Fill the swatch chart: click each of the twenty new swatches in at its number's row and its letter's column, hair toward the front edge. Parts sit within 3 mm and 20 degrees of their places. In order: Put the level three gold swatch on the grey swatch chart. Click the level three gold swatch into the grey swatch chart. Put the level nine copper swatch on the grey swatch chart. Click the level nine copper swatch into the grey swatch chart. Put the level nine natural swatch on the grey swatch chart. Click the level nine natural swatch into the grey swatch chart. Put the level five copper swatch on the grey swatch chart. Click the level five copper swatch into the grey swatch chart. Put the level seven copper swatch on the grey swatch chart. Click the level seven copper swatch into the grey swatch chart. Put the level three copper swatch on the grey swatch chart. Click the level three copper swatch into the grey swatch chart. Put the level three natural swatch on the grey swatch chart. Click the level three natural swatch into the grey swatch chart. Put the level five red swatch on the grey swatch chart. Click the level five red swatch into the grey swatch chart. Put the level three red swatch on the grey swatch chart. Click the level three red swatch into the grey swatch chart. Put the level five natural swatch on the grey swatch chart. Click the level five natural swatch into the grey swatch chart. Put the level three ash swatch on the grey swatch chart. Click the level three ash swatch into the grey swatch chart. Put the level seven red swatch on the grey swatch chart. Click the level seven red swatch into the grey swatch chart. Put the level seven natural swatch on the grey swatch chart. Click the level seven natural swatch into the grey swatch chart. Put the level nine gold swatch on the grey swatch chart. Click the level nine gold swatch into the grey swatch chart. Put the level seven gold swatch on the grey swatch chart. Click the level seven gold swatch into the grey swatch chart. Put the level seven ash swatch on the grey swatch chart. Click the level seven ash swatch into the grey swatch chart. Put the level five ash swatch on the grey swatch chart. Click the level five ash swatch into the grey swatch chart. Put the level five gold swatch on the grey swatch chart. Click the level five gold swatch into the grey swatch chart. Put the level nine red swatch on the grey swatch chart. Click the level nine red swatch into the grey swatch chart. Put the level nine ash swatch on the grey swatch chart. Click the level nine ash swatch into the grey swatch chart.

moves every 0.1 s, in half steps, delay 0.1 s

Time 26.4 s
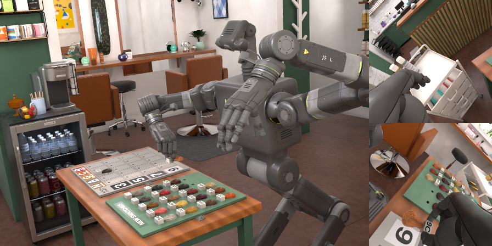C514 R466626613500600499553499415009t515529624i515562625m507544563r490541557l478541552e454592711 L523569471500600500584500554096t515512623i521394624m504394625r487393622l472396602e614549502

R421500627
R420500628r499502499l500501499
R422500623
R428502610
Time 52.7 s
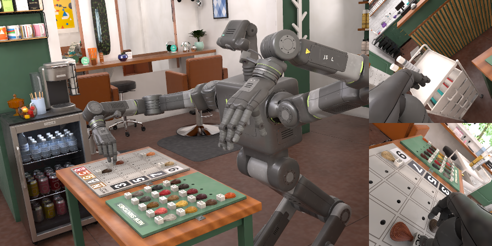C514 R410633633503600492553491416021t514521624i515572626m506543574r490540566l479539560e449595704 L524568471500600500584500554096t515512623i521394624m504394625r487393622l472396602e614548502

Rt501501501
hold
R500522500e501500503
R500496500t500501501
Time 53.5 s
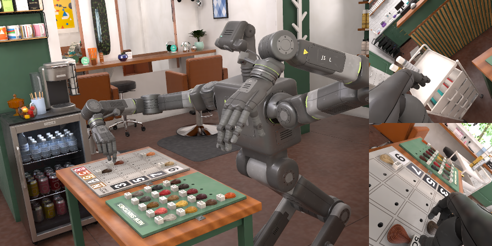C514 R411629631505600492553490416019t515523625i515572626m506543574r490540566l479539560e449593704 L522568471500600500584500554096t515512623i521394624m504394625r487393622l472396602e614549502

R573488436t500499499
R590496422502500501500
R599498413e493502486
R603498408502500501500
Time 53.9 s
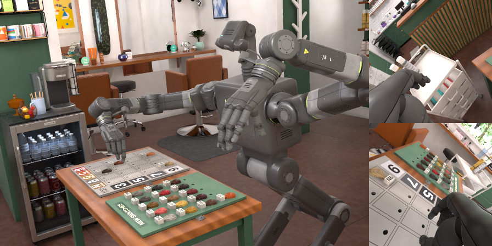C514 R426627618505600493553492416020t515522624i515572626m506543574r490540566l479539560e448594702 L523568471500600500584500554096t515512623i521394624m504394625r487393622l472396602e614548502

R603498408
R605500409502500501500
R603498408502500501500
R603498408501500503500e472504426
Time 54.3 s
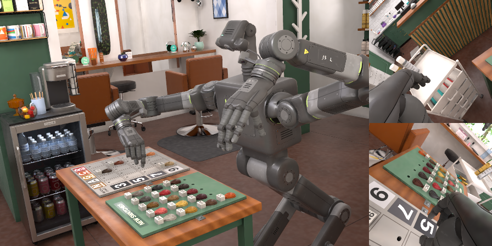C514 R447627599504600495553494416020t515522624i515572626m506543574r490540566l479539560e444596692 L523569471500600500584500554096t515512623i521394624m504394625r487393622l472396602e614548502

R602498410501502503500
R601498412502502501500
R602498410502500501500
R605498409
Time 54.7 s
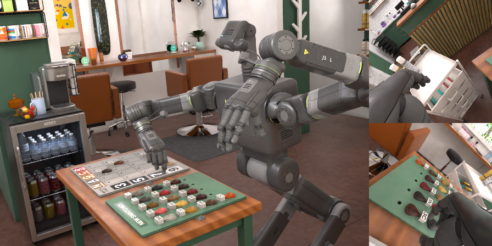C514 R467627581502600497553496415020t515522624i515572626m506543574r490540566l479539560e439597673 L523569471500600500584500554096t515512623i521394624m504394625r487393622l472396602e614549502

R605498409502500501500
R605498409e506492371
R602498410502500501500
R601498412501500503500
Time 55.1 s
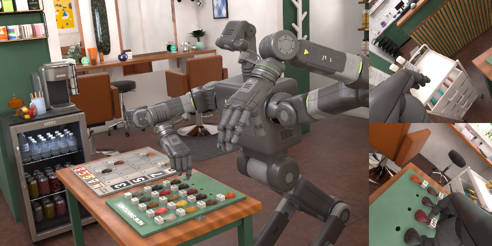C514 R488627562502600499553498415020t515522624i515572626m506543574r490540566l479539560e440596647 L523569471500600500584500554096t515512623i521394624m504394625r487393622l472396602e614548502

R595498416
R584500426499502502500
R568504443500502500500
R548510462
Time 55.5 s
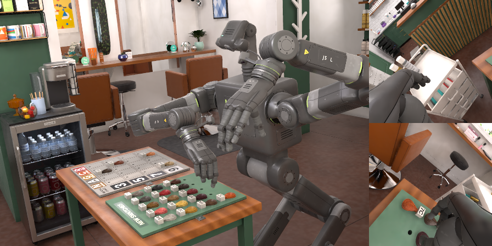C514 R507627545500600500553500415020t515522624i515572626m506543574r490540566l479539560e448595625 L523569471500600500584500554096t515512623i521394624m504394625r487393622l472396602e614548502

R527510479500500500500
R510506493
hold
hold
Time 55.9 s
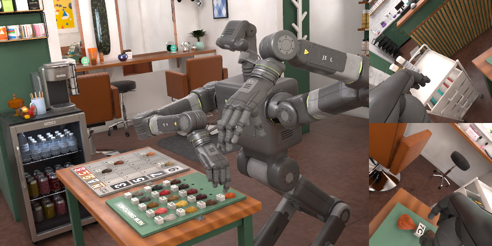C514 R512629541500600500553500415020t515522624i515572626m506543574r490540566l479539560e450595621 L523569471500600500584500554096t515512623i521394624m504394625r487393622l472396602e614548502

hold
hold
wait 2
R500498504
hold
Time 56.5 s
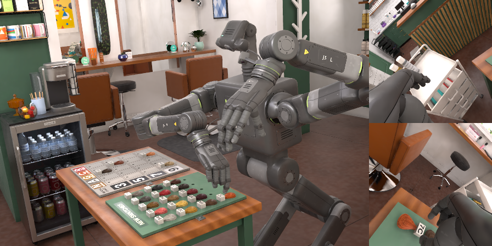C514 R512629541500600500553500415020t515522624i515572626m506543574r490540566l479539560e450595621 L523569471500600500584500554096t515512623i521394624m504394625r487393622l472396602e614548502

hold
hold
R501514503
R501528503t500502500i500495499
R500534504t500504500i500493499
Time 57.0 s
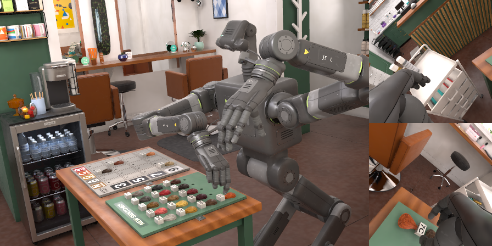C514 R512632541500600500553500415020t515522624i515571626m506543574r490540566l479539560e450597622 L523569471500600500584500554096t515512623i521394624m504394625r487393622l472396602e614548502

R499526502
R501518503t500504500i500495500
R501508503t500503500i500496500
R501502503t500503500i500496500
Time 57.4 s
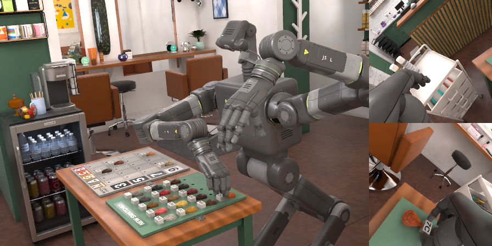C514 R512636541500600500553500415012t515527624i515564625m506543574r490540566l479539560e451600622 L523569471500600500584500554096t515512623i521394624m504394625r487393622l472396602e614548502

Rt500501500i499500500
R499496502t500505499i500494499m500501499l500500499
R499494502t501511497i502488496m500500497r500500497l500500497
R499490502t501516495i503483494l501500497
R501484503m500500497
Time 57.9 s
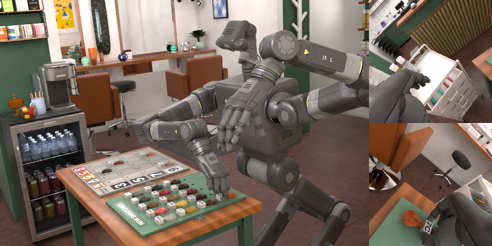C514 R512636541500600500553500415009t515528624i516562625m506543572r490540564l479539557e450600622 L523569471500600500584500554096t515512623i521394624m504394625r487393622l472396602e614548502

R501472503t501517496i502484495m500500497r500500497l501501498e498478495
R497464507m500500497l501500498
R481458527m500500497r500500497l500500498
R460458550t502516495m500500497r500500497l500500498
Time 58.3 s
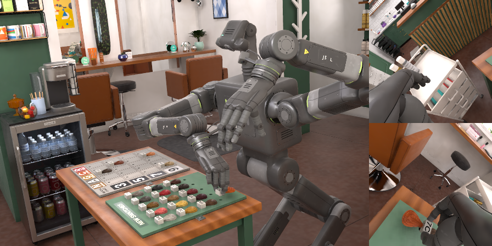C514 R511630543500600500553500415009t515529624i515562625m506543569r491540561l479540555e449595623 L523569471500600500584500554096t515512623i521394624m504394625r487393622l472396602e614548502

R433470580
R417486601i503483494m500500497r500501497l500501498
R408498612
R407500614m500500497l500501498e471500643
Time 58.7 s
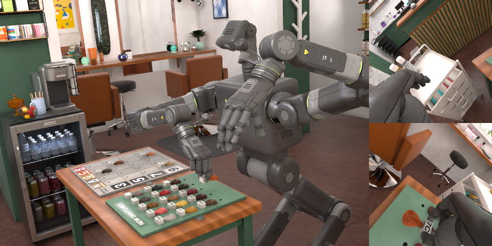C514 R495626561500600500553499415009t515529624i515562625m506544565r491541558l479540553e441595645 L523569471500600500584500554096t515512623i521394624m504394625r487393622l472396602e614548502

R407498614
R407498614m500501498r499501499l500501499
R406500616
R407500614
